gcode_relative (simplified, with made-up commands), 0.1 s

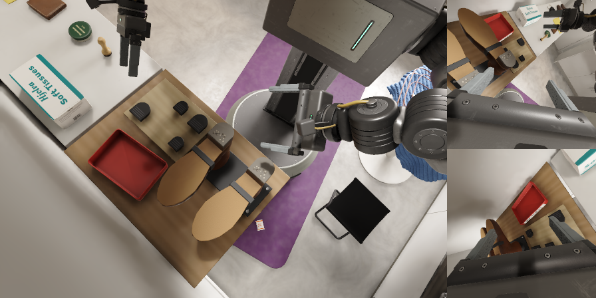R 483 -380 1049, 68 26 -68, -33 -72 -61, 110. L 443 4 1134, 5 -74 -67, -83 -40 39, 110. Camera 744 35 1686, -31 -13 -94, -55 84 6

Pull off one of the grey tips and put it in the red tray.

T1 G91 G1 X2.4 Y16.9 Z0.9 A-0.4 B0.9 C2.8 S110.0
